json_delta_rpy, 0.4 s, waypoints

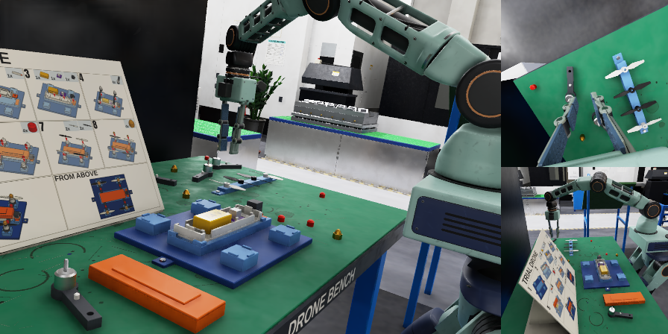R 648 -198 77, -1 1 -100, -98 20 1, 31. Base. Camera -10 855 287, 47 -86 -21, -85 -50 13

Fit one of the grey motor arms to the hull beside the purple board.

{"arm": {"position": {"x": 21.5, "y": -36.8, "z": -13.6}, "rotation": {"roll": -0.1, "pitch": -0.3, "yaw": -15.0}}, "base": {"forward": -0.2, "left": -0.2, "turn_left": 0.0}}
